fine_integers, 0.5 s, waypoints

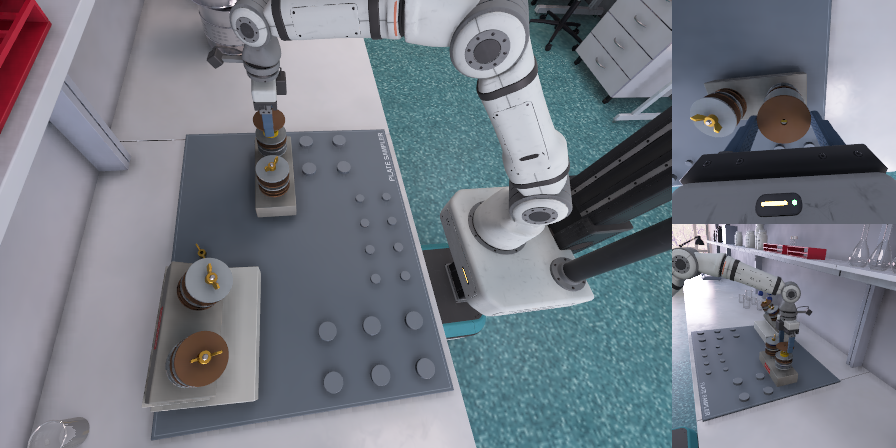R 650 -260 176, 0 -1 -100, -1 -100 1, 75. Base. Camera 618 296 710, -15 -44 -89, -99 13 10
64999,-25979,17628,31354,-151,25,7483,0,0,0

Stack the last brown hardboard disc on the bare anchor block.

64918,-26031,16193,31326,-159,167,6336,46,1,0
